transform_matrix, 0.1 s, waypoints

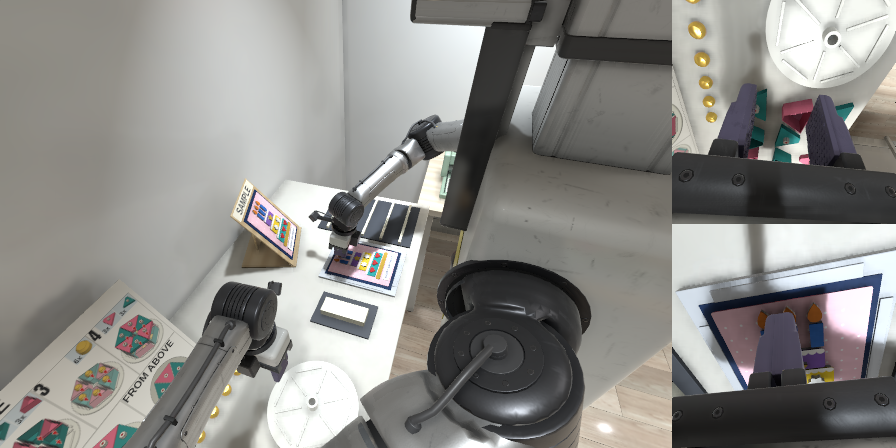R 395 -241 35, 12 0 -99, 6 -100 0, 0. L 354 192 183, 0 0 -100, -100 -6 0, 44. Base. Camera 111 382 763, 32 -67 -67, -92 -40 -4
right matrix: 0.991 0.061 0.119 0.395 0.061 -0.998 0.003 -0.241 0.119 0.004 -0.993 0.035; gripper: 0.000
left matrix: 0.062 -0.998 0.000 0.354 -0.998 -0.062 -0.001 0.192 0.001 0.000 -1.000 0.183; gripper: 0.044
base: 0.000 0.000 0.000

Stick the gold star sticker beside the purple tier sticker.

right matrix: 0.992 0.060 0.110 0.394 0.060 -0.998 0.006 -0.224 0.110 0.000 -0.994 0.030
left matrix: 0.066 -0.998 0.005 0.354 -0.998 -0.066 0.000 0.193 0.000 -0.005 -1.000 0.184
base: -0.001 0.000 0.000
